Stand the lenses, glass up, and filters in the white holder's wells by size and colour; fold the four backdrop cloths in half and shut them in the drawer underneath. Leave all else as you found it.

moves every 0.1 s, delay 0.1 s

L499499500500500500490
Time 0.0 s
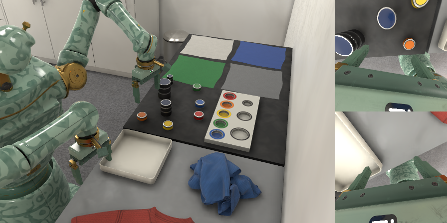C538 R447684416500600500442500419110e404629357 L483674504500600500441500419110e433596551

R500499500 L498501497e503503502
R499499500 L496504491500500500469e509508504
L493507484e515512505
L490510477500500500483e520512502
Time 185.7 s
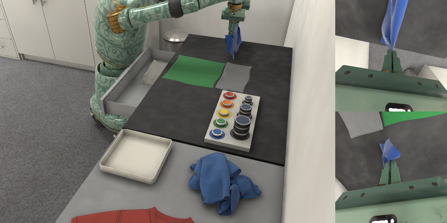C538 R580661627501600499405501531003e510625615 L594663668501600500405501531001e546634716

R492487502 L491487503
R493490502 L493490503
R495493502 L495493503
hold
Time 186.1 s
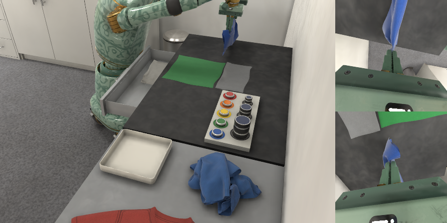C538 R577657628500600500405501531003e509622613 L591658669501600500405501531001e547632718

R499498500
hold
hold
hold
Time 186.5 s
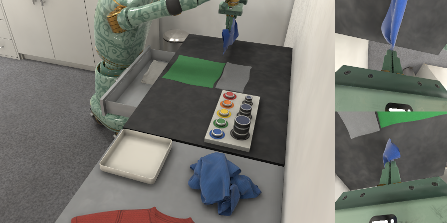C538 R577657628500600500405500531003e508622613 L591658669500600500405500531001e547632719

hold
hold
hold
hold
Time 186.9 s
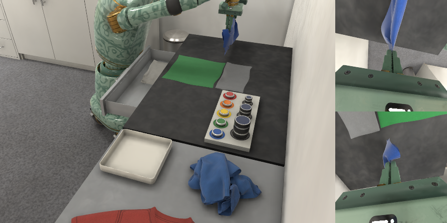C538 R577657628500600500405500531003e508622613 L591658669500600500405500531001e547632719

hold
hold
hold
hold
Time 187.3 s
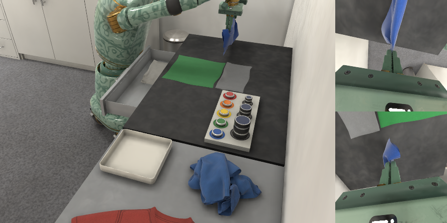C538 R577657628500600500405500531003e508622613 L591658669500600500405500531001e547632719

hold
hold
hold
hold
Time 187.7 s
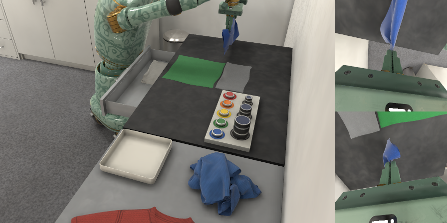C538 R577657628500600500405500531003e508622613 L591658669500600500405500531001e547632719

hold
hold
hold
hold
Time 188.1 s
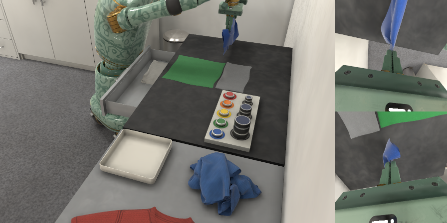C538 R577657628500600500405500531003e508622613 L591658669500600500405500531001e547632719

hold
hold
hold
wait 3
R495499502 L495498501e502496508
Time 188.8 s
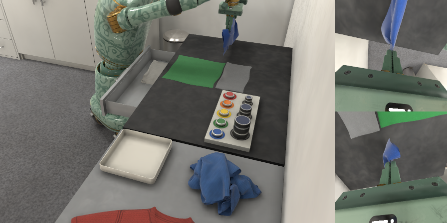C538 R577657628500600500405500531003e508622613 L591658669500600500405500531001e547632719

R490499503 L490498503e505495516
R484498505 L485498505e506496522
R480498506501500500500 L480498506e506495525
R477498507 L476498508e505492527
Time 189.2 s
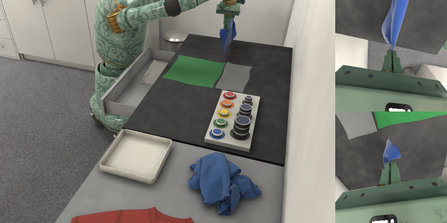C538 R572657630501600499405501531003e505621605 L586658670501600500405501531001e549630728

R475498508e490503478 L474499508500499501500
R474498508e491505480 L474499508
R473499508e491503482 L474498508
R473499508 L473498509
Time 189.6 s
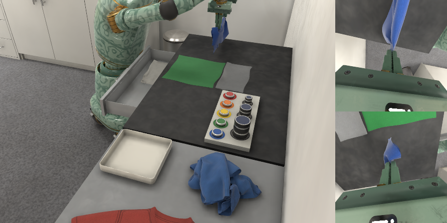C538 R561656633501600500405501531003e501623596 L575657673501600500405501531001e551627738

R473498508 L473498509
R474497508 L473498508
R474498508 L473498508
R474498509 L474498508
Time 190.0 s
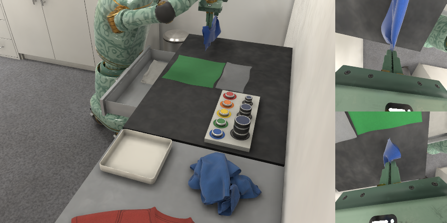C538 R551656636501600500405501531003e498623591 L565657676501600500405501531001e551625743

R474498509 L474498508
R474498508 L473498509
R474499508501501501500 L474498508
R476500508 L476499507
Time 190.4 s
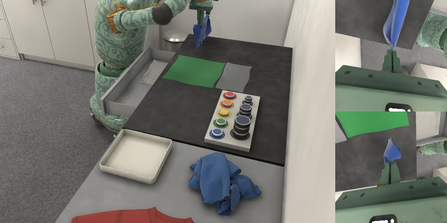C538 R539655639501600500405501531003e494624586 L553657680501600500405501531001e550622750

R481502505 L481502506
R493509502 L493509502
R505516498 L505515498e506516496
R514519495500500501500 L514518495501500502500
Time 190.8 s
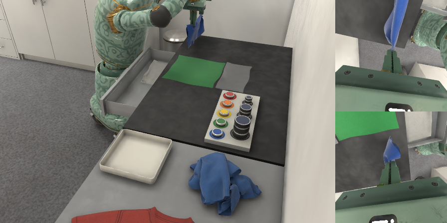C538 R533657641500600500405500532003e494626584 L547658682501600500405501531001e550622751

R518517494 L518517494
R518515494500499501500 L518516494500500501500
R518516493e506512503 L518516494500500501500
R518517493501500501500 L518516494500500501500
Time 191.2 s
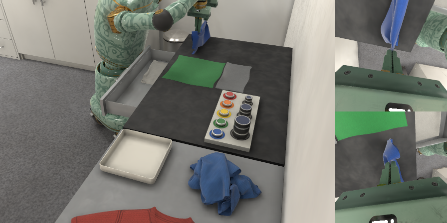C538 R540665639498600501405498531003e496630585 L554666679498600501405498530001e552630748

R517517493501501502500 L518516493501500502500
R517516494500500502500 L517517494501500502500
R518516494500500502500 L517517494500500502500
R518516494501500502500 L517516494500500502500
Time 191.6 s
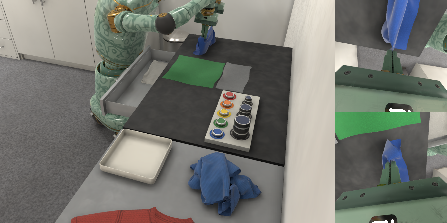C538 R549674635494600502405494531003e500635588 L563675676494600502405494530001e554638743

R517517494501500502500 L518516494501500502500
R517517493501500502500 L518516493501500502500
R517516494500500502500 L517516493500500502500
R516515494500500502500 L516515495500500502500
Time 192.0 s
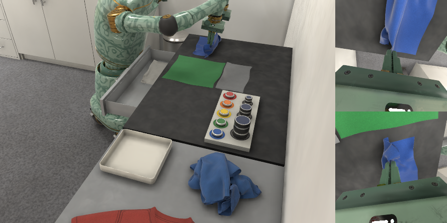C538 R557680633490599503405490531003e502638591 L571681674491600503405490530001e554642739

R514514495 L515514495501500501500
R512512495501500501500 L512511495501500501500
R510509496 L510509496
R508507498500500501500 L508507498500500500500
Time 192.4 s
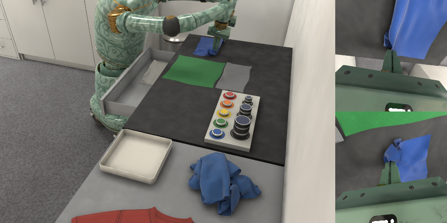C538 R564687630487599505406486531003e506641596 L578688671487599504406486530001e553647732

R505505498 L505504499
L502501499500500500500
hold
R500499500
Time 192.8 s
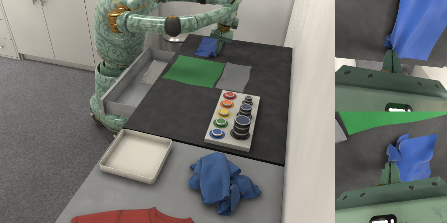C538 R566689630486599505406485531003e507641598 L580690670487599504406486530001e553648730

L500500501
hold
hold
hold
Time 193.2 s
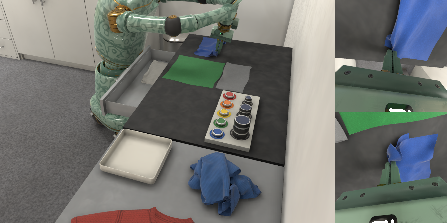C538 R566689630486599505406486531003e507641598 L580690670487599504406486530001e553648730

R500499500500500500511 L500498500500500500512
R501498499500500500523 L501497500500500500524
R501498499 L502497499
R501497500500500500508 L501498499500500500509
R501497500 L501498499
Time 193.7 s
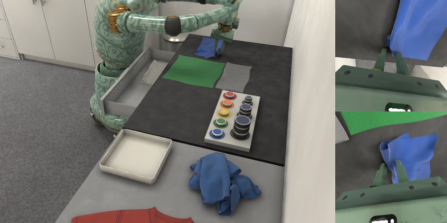C538 R567689629486599505406485531034e508641599 L581690670487599504406486530034e552648729

R501498500
L500498500
hold
hold
